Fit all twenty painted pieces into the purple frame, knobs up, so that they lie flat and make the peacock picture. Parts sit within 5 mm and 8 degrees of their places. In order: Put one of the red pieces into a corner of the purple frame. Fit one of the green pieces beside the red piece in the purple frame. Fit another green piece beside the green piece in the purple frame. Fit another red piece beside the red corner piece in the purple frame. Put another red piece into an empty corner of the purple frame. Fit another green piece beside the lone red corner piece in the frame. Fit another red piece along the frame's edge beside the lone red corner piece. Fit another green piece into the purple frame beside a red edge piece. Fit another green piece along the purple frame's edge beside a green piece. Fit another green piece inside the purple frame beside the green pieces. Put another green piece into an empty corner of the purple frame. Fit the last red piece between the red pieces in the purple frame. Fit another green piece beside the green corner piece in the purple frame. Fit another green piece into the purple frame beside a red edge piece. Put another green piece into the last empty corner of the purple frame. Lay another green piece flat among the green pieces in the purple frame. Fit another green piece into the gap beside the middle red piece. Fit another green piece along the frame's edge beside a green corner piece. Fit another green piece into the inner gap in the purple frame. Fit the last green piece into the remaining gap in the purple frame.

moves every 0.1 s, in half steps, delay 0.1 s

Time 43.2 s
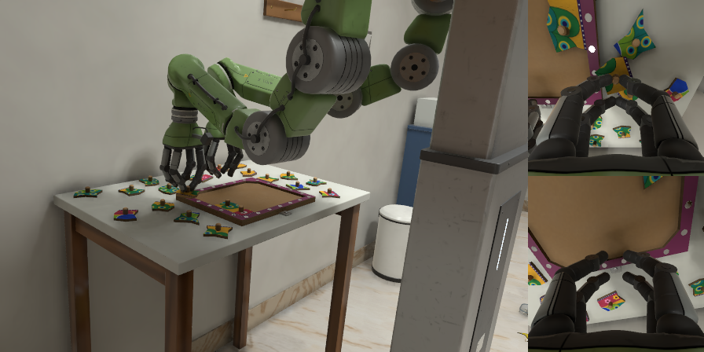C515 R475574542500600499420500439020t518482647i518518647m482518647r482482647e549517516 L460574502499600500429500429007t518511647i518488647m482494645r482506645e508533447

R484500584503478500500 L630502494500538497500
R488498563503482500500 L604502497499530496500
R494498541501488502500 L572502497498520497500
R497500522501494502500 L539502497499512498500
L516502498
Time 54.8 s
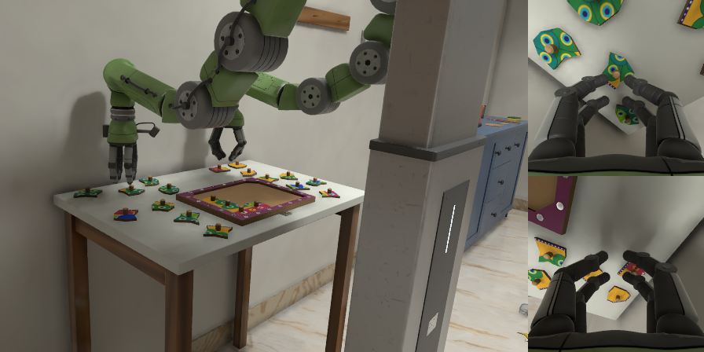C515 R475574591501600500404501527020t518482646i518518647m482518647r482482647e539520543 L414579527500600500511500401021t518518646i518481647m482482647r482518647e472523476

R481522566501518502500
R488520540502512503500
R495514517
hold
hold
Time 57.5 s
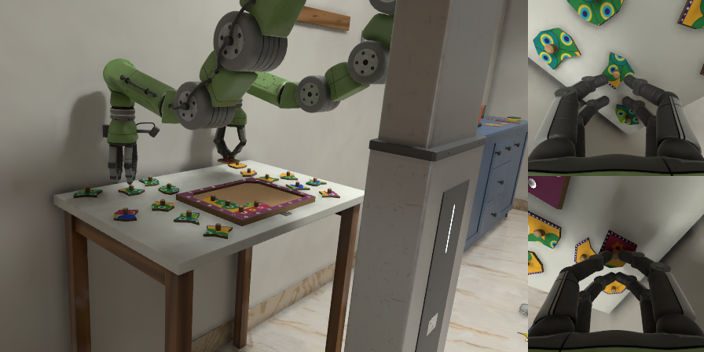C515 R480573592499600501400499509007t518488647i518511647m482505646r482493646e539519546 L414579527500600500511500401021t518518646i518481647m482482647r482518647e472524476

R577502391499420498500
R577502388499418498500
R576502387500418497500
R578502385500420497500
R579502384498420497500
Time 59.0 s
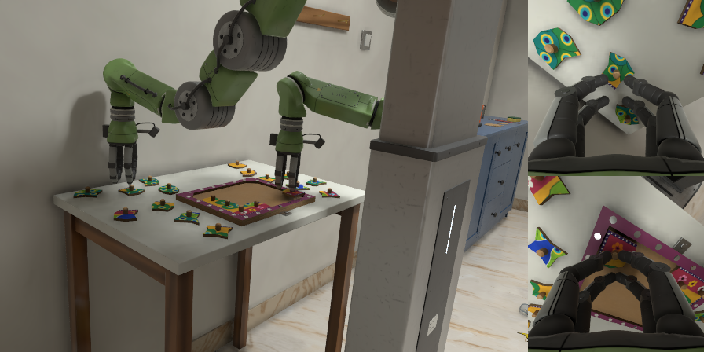C515 R521579533500600500480500402007t518488647i518511647m482505646r482493646e595522511 L414579527500600500511500401021t518518646i518481647m482482647r482518647e472524476

hold
R502500499
hold
R500502497
hold
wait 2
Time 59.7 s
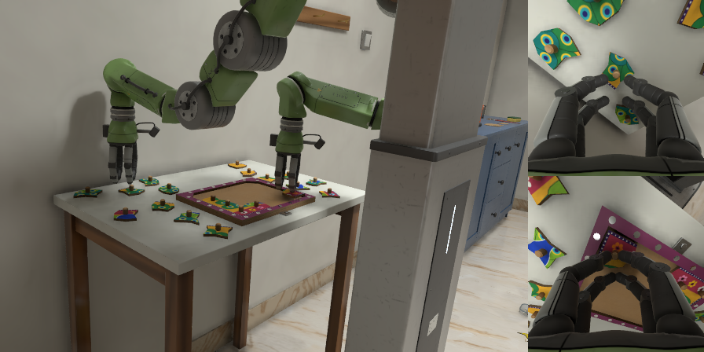C515 R521580533500600500480500402007t518488647i518511647m482505646r482493646e595523511 L414579527500600500511500401021t518518646i518481647m482482647r482518647e472524476

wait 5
R502500499502502499500 L502508499
R503504498503504498500t500506498i500491496m500493497r500506497 L502518499
R506510498503504498500t500502499i500497499m500498499r500502499 L502522499
R510514500t500499500i500501500m500501500r500499500 L502518499t500498500i500504499m500503500r500497500
Rt500499500i500501500r500499500 L502512499t500496500i500506499m500505500r500495500
Rt500498500i500502500m500502500r500498500
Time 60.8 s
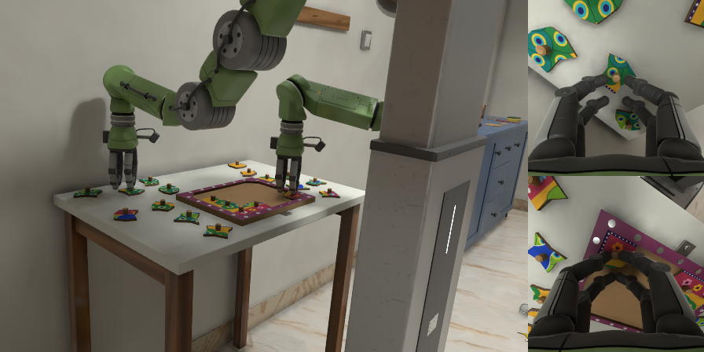C515 R522582533501600502477502403009t518487647i518512647m482506646r482492646e595523511 L414583527500600500511500401021t518518646i518482647m482482647r482518647e472524476

R502500499t500498500i500502500m500502500r500498500 L502500499t500496500i500505500m500505500r500495500
R502498499t500494500i500506500m500507500r500493500 L502496499t500496500i500504500m500505500r500495500
R502482499t500496499m500510500r500492500 L502482499t500496500i500504500m500505500r500495500
R500466503t500498499m500509500 L503464500500502500500t500501500i500499500m500505500r500495500
R497458515t500501500e483500498 L515456509500510500500m500505500r500495500
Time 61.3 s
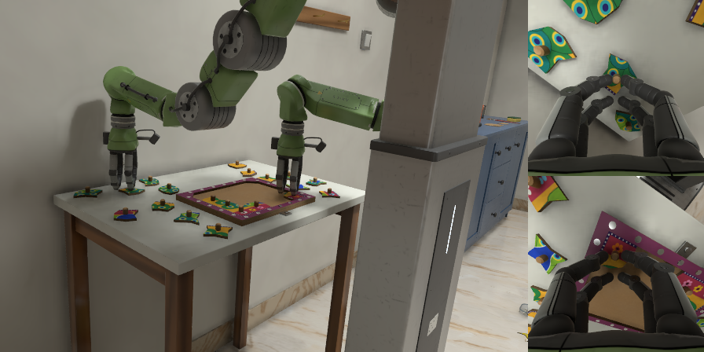C515 R522580533501600502477502403019t518481647i518517647m482512646r482487646e596523511 L414583527500600500511500401010t518513647i518487647m482490647r482510647e472524476

R491458537m500503500 L529456521500522500500t500499500i500501500m500503500r500497500
R483468575500498500500r500499500 L553468542500540500500t500495499i500507498m500504498r500496498
R476482608 L579484562500560500500t500491497i500512495m500509495r500491495
R471492635 L603494576500576500500
R471496650500500500500 L618498585500586500500t500492497i500511496
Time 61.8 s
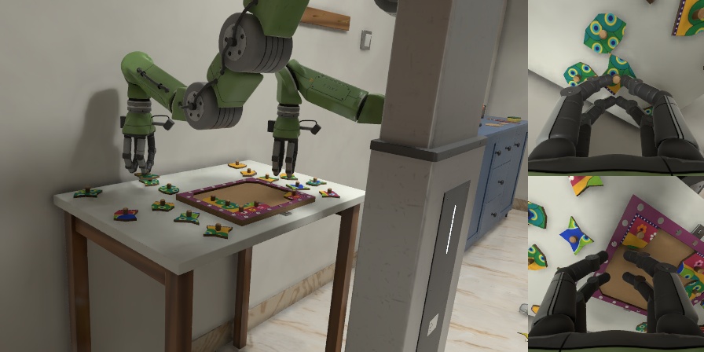C515 R518572548501600501478501402020t518482647i518519647m482518646r482483646e585522512 L425574535499600500482500402008t518512647i518488647m482494646r482506646e476524479

R474498655501498502500 L626500589500592500500
R478498653501498502500 L631500588499592498500
R481498647 L631498585500592497500
R486496641 L628498582502590499500
R491496624501498502500 L618500572502582499500
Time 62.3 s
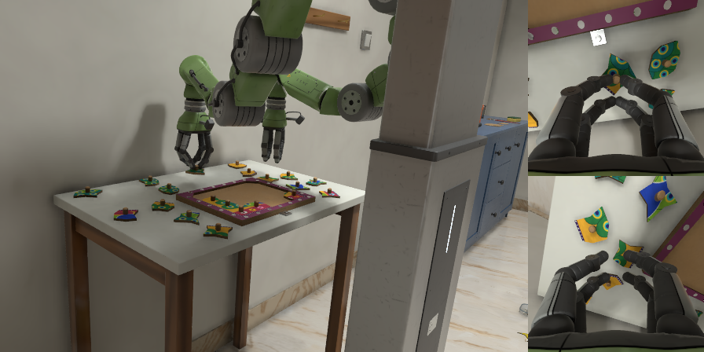C515 R511572588501600499479500402020t518482647i518519647m482518646r482483646e562520531 L458574559499600499415499447008t518512646i518489647m482494646r482506646e489523489

R493496605 L603498559502570499500
R494498571 L572498540502550499500
R497498541 L545498521502530499500
R498498517 L521498507502514499500
hold
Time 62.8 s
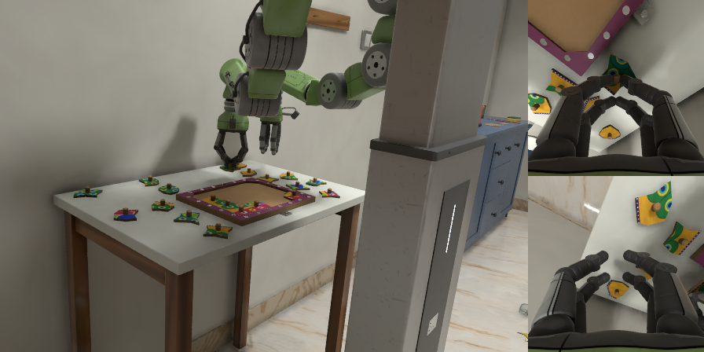C515 R510572612500600499480499402020t518482647i518519647m482518646r482482646e553516549 L481574573499600500400499501008t518512646i518488647m482494646r482506646e498518498

hold
hold
hold
hold
L499498496
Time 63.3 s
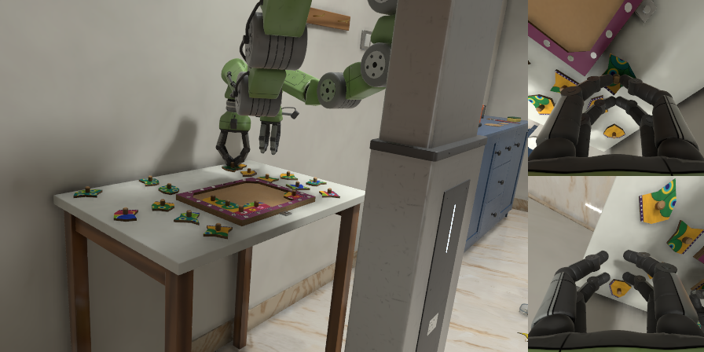C515 R510571613500600500480500402020t518482647i518519647m482518646r482482646e553516549 L482574574500600500400500503008t518512646i518489647m482494646r482506646e498518498

R499496496
hold
hold
hold
B497500500
B486500500
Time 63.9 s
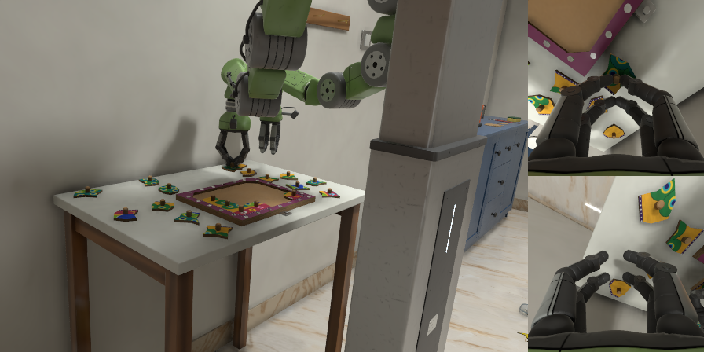C515 R510571613500600500480500402020t518482647i518519647m482518646r482482646e553516549 L482574573500600500400500503008t518512646i518489647m482494646r482506646e498518498

B471500500
B457500500
L509490488 B447500500
B441500500
B441500500
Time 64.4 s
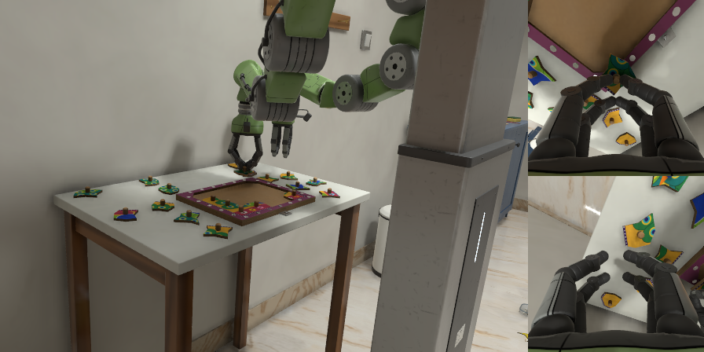C515 R522571602500600500480500402020t518482647i518519647m482518646r482482646e566516537 L494574562500600500400500503008t518512646i518489647m482494646r482506646e511519486

B446500500
B456500500
B468500500
B482500500
hold
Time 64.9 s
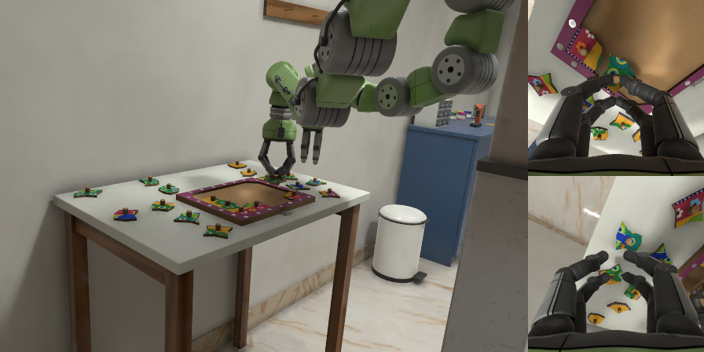C515 R542571584500600500480500402020t518482647i518519647m482518646r482482646e585516521 L515574544499600500400499503008t518512646i518489647m482494646r482506646e530518469

hold
hold
hold
hold
R505494493
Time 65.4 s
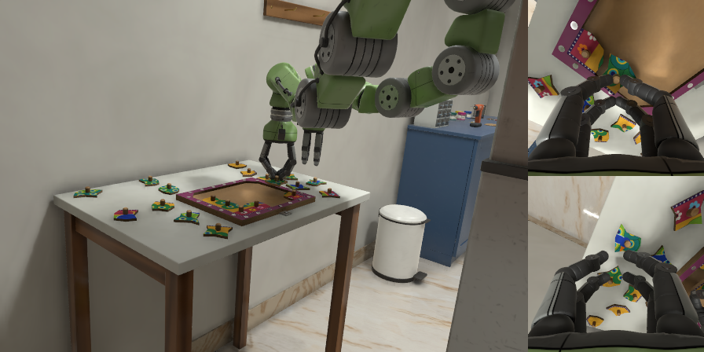C515 R542572584500600499480500402020t518482647i518519647m482518646r482482646e586516520 L514575544500600500400500503008t518512646i518489647m482494646r482506646e531518469

hold
hold
hold
hold
L502504496
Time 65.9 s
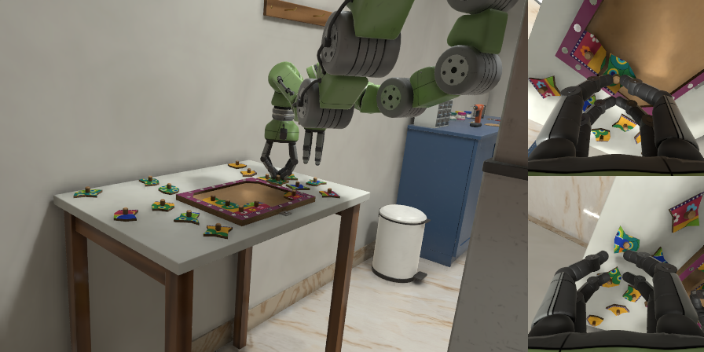C515 R543571584500600500480500402020t518482647i518519647m482518646r482482646e586516520 L515574544500600500400500503008t518512646i518489647m482494646r482506646e531518468

L505512493
L505522493
L503526498
L502518499
hold
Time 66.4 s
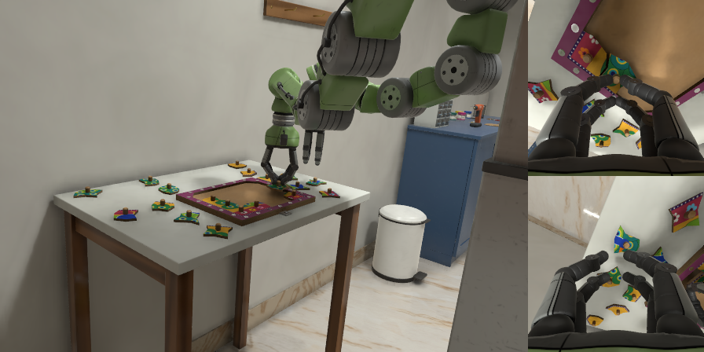C515 R543571583500600500480500402020t518482647i518519647m482518646r482482646e586516520 L516578543500600500400500503008t518512646i518489647m482494646r482506646e532519468

hold
hold
hold
hold
hold
L500498497
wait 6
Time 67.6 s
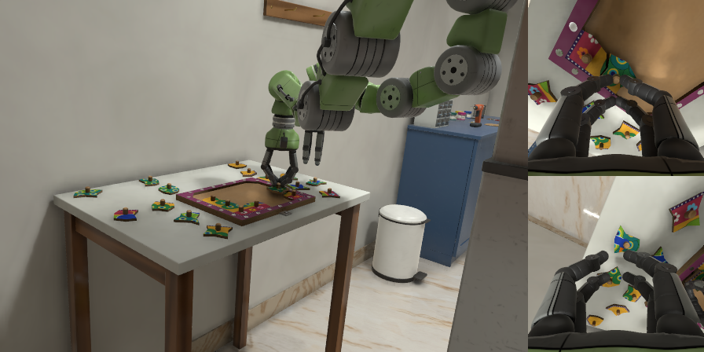C515 R543571584500600500480500402020t518482647i518519647m482518646r482482646e586516520 L516579544500600500400500503008t518512646i518489647m482494646r482506646e532519468

hold
L500500497499496498500
L499500498496492498500
L499502498497492500500
L499504498t500494498i500508497m500506497r500494497
L505508496500498500500t500498499i500503499m500502499r500498499
L508510497t500501500i500499500m500499500r500501500
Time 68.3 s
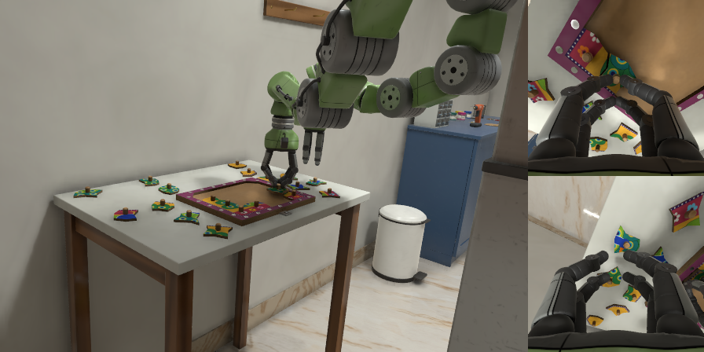C515 R543571584500600500480500402020t518482647i518519647m482518646r482482646e586516520 L516580544500600498400500498008t518512647i518488647m482494646r482506646e531518469

L506508498t500501500i500499500m500499500r500501500
Lt500502500i500498500m500498500r500502500
Lt500502500i500497500m500498500r500502500
L500496497t500506500i500494500m500493500r500507500
R501498492 L500480497i500496500m500491501r500509501
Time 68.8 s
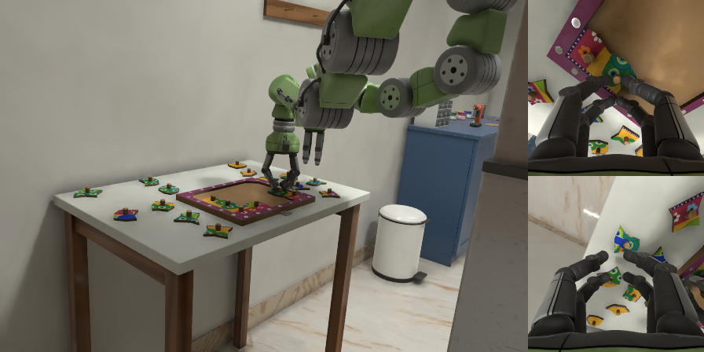C515 R543571584500600500480500402020t518482647i518519647m482518646r482482646e586516520 L517582544500600498400500498014t518515647i518486647m482491646r482509646e532518469

R503498485 L499466496t500503500
R505498473500498500500 L490462487t500499500m500495501
R506498462500496500500 L476468473m500497500r500503500
R507498451 L456478451
R509498447500496500500 L434488430500502500500r500501500
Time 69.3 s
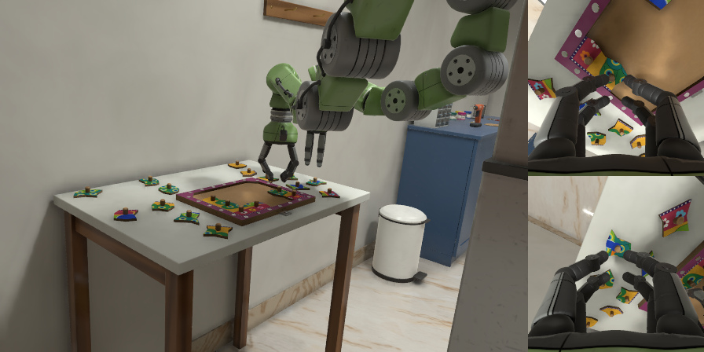C515 R544571578500600500482500402020t518482647i518519647m482518646r482482646e588517516 L513574540500600499400500498020t518518647i518482647m482483647r482517647e531519467

R508498445500496500500 L415496412
R508498445500496500500 L404498400500502500500
R508498445500496500500 L401500397500502500500
R508500445500496500500 L398500397
R509504447499496498500 L398500397498502501500
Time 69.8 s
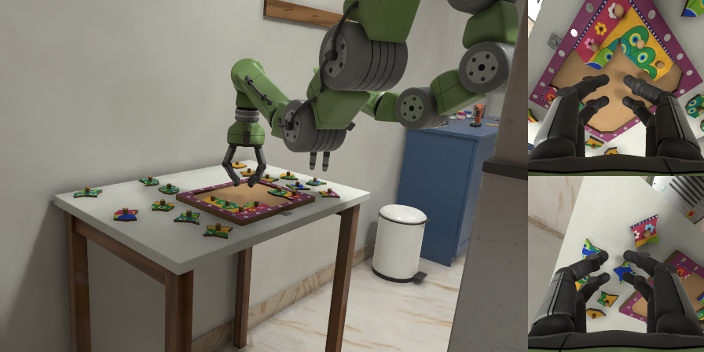C515 R546571564500600501485500401020t518482647i518519647m482518646r482482646e594520505 L490574516501600500400501499019t518518647i518482647m482482646r482518647e525527451

R509510447499496498500 L402502399498502501500
R508520453500496500500 L413510408500502500500
R508530458 L423520421500502500500
R505530471 L444524442
R504526482 L467524465
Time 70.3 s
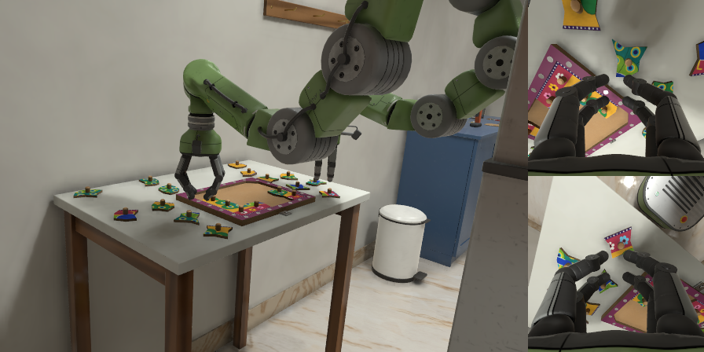C515 R548576551500600501488501401020t518482647i518519647m482518646r482482646e600523496 L466576492501600500400501501019t518518647i518482647m482482646r482518647e519530439

R504514492 L485514484500500503500
R503504498498498501500 L496504495
hold
R502498499500500500500
hold
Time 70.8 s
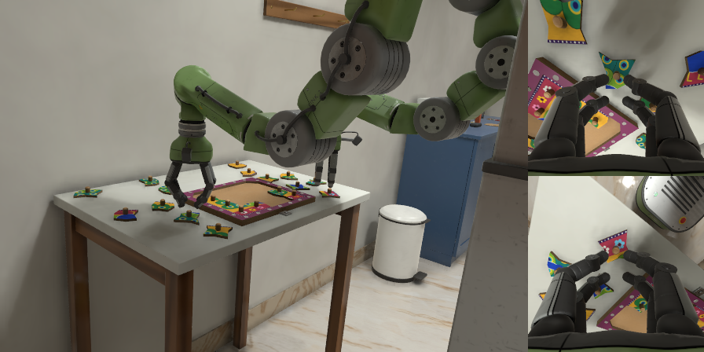C515 R548579550500600500489500401020t518482647i518519647m482518646r482482646e602524494 L463579490500600500400500501019t518518647i518482647m482482646r482518647e518530437

hold
hold
L501500502
hold
L502498499
hold
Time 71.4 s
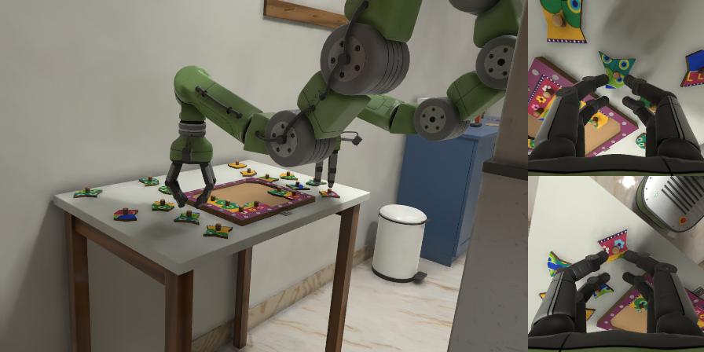C515 R548579550500600500488500401020t518482647i518519647m482518646r482482646e602524494 L463579490500600500400500501019t518518647i518482647m482482646r482518647e518530437

hold
R502508499
R502518499
R502522499
R502520499t500503500i500496500m500498501r500502501
R502512499t500506500i500494500m500496501r500504501
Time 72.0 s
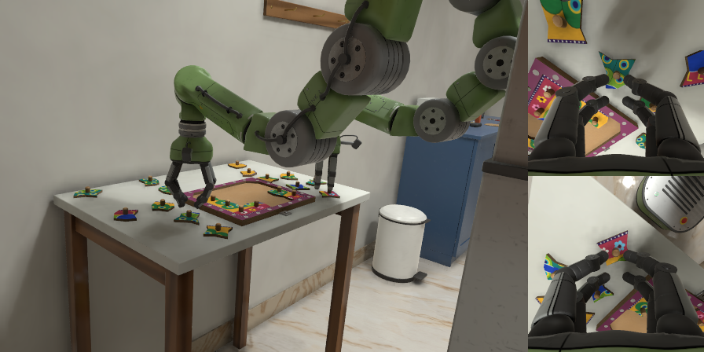C515 R548582550500600500488500401020t518482647i518519647m482518646r482482646e602525494 L463579490500600500400500501019t518518647i518482647m482482646r482518647e518530437

R502504499m500495500r500504500
Rt500506500i500494500m500494500r500506500
R502496499t500506500i500494500m500494500r500506500
R502482499t500501500i500499500m500494500
R499466498i500499499m500494500r500506500
